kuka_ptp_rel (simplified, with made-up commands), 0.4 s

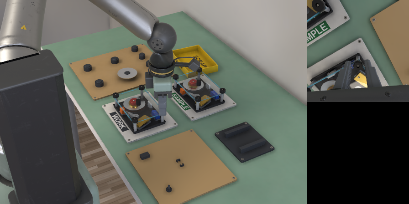R joints 22 57 -69 126 71 56 161, 136 -394 862, 0 0 -100, -90 44 0, 25. Torso joints 528. Base. Camera -770 94 1657, 71 -36 -60, -46 -89 -2

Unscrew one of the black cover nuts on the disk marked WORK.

PTP_REL {A1 1.66, A2 -2.46, A3 2.36, A4 -0.15, A5 -1.98, A6 -2.20, A7 -16.46}
GRIP(11.8)
